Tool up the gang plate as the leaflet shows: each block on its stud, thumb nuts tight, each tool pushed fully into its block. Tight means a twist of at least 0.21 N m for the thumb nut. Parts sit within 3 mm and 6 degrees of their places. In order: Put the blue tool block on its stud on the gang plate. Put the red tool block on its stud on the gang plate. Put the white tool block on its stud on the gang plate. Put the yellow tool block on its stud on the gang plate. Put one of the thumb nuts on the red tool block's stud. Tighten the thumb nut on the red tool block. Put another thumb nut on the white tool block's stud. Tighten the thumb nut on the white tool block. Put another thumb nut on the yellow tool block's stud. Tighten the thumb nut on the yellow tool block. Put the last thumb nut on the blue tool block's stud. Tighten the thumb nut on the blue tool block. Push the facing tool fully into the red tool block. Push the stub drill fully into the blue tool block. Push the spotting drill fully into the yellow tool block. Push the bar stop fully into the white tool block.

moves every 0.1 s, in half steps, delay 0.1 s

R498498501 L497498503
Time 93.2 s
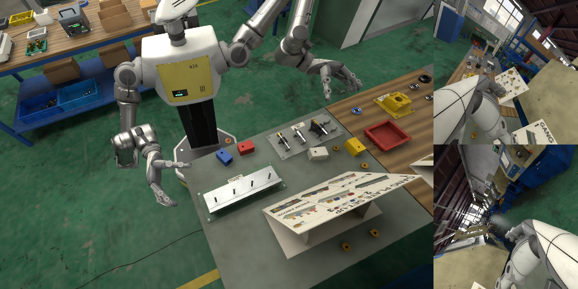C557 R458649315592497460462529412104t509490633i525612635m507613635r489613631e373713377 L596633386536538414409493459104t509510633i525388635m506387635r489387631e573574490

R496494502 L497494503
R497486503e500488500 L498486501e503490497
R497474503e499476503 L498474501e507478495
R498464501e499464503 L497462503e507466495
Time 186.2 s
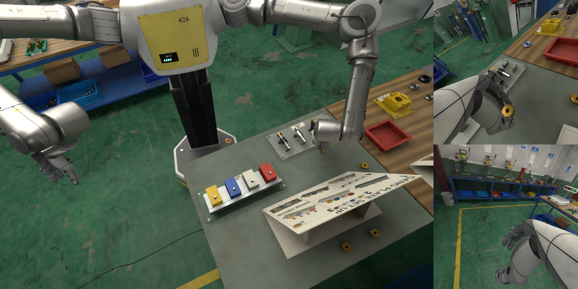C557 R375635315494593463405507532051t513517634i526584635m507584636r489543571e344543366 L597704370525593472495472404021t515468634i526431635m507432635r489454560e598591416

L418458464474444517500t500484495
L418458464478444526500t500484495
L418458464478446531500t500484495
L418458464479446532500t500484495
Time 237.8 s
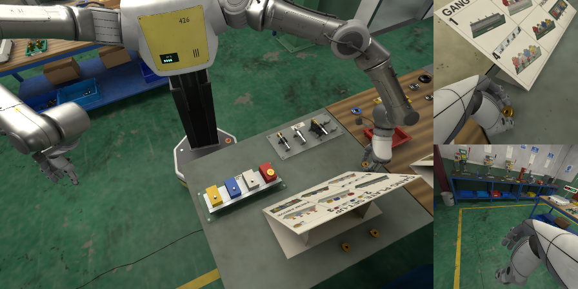C557 R375635315494593463405507532051t513517634i526584635m507584636r489543571e344543367 L642713357502600497504503600022t515470634i525433635m506431636r489456565e596603413

L468432502481446495500t501485496m500509497r500499497
L470440499481450497500t501483495i499508498r500499498
L477460503488466498500t501483495m500510496r500499498
L483476500493478499500t501483495r500499499
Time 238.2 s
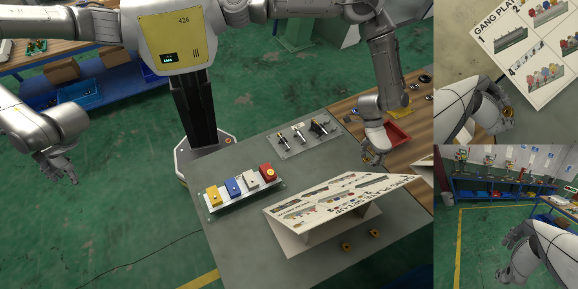C557 R375635316494593463405507532051t513517634i526584635m507584636r489543571e344543367 L636700357509599487468516593021t515469634i526433635m507431636r489455561e604587436

L485482500493482499500t501483495r500499499
L487476501493482499500t501483495e512538571
Re503500497 L490470502490482497500t501483495e505524550
L484462498488476496500t501483495
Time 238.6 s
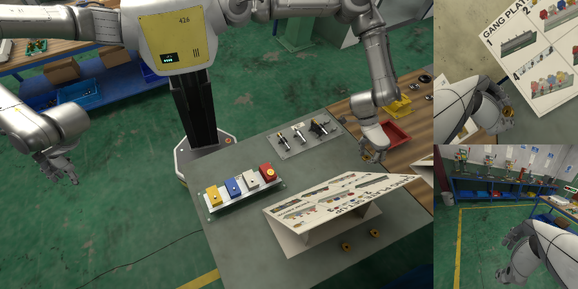C557 R375635316494593463405507532051t513517634i526584635m507584636r489543571e344543366 L634696357512598484456520587021t515469634i526433635m507431636r489454560e606593451

L474450495485460495500t501483495
L467436494480446493500t501483495
L463434494477440492500t501483495
L458442491476440495500t501483495
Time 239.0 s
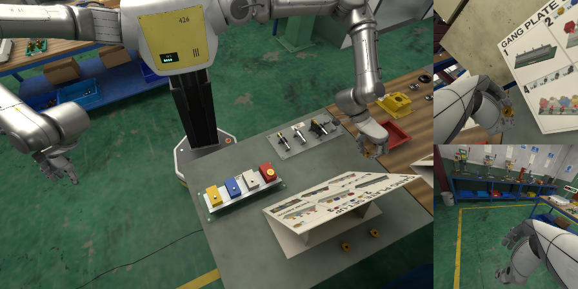C557 R375635316494593463405507532051t513517634i526584635m507584636r489543571e344543366 L629684356523595477429532563021t515469634i526433635m507431636r489454560e607595457

L447462491474442500500t501483495
L435480490474444504500t501483495
L427492486475444512500t501483495
L423498486477444518500t501483495
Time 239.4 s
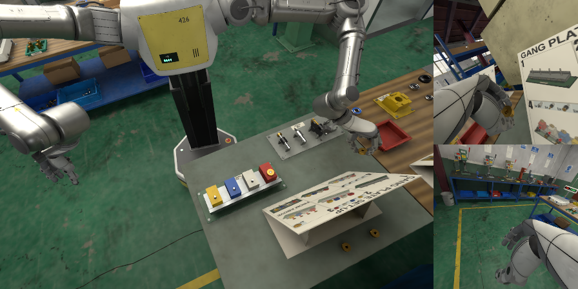C557 R375635316494593463405507532051t513517634i526584635m507584636r489543571e344543366 L619679354530591471412538528021t515469634i526433635m507431636r489454560e606602453

L420500485479444522500t501483495
L420500485479444524500t501483495e476552419
L420502485479444524500t501483495e476526408
L420500483480444525500t501483495e475510407
